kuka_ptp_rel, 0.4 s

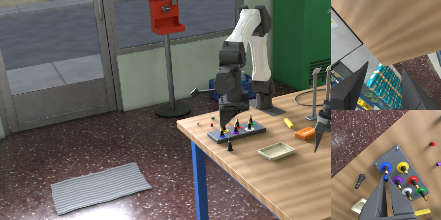R joints 32 14 102 66 90 -115, 370 -149 66, -2 -1 -100, -54 -84 2, 9. L joints -12 -14 119 50 79 26, 338 306 124, 45 -10 -89, -49 80 -34, 75. Camera 1158 1034 700, -41 -84 -37, -88 47 -9

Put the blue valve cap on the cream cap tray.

R: PTP_REL {A1 2.62, A2 -5.93, A3 3.44, A4 -5.96, A5 0.50, A6 14.95}
R: GRIP(6.1)
